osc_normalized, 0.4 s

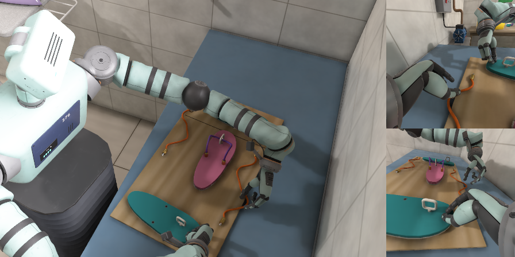R 564 4 836, -50 21 -84, 38 92 0, 0, tips 15 30 103, 14 45 102, 5 37 60. L 651 159 849, -46 -46 -76, -72 70 1, 11, tips 12 -23 105, 13 -56 106, 5 -37 63. Base. Camera 768 -414 1874, -29 56 -78, 87 49 3

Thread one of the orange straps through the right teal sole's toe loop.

[0.000, 0.003, 0.000, 0.000, 0.000, 0.000, 0.63, -0.016, -0.097, 0.025, -0.008, 0.085, 0.023, 0.000, 0.000, 0.023, -0.003, 0.002, -0.004, 0.000, 0.000, 0.000, 0.72, 0.000, 0.000, 0.000, 0.000, 0.000, 0.000, 0.000, 0.000, 0.000, 0.000, 0.000, 0.000]
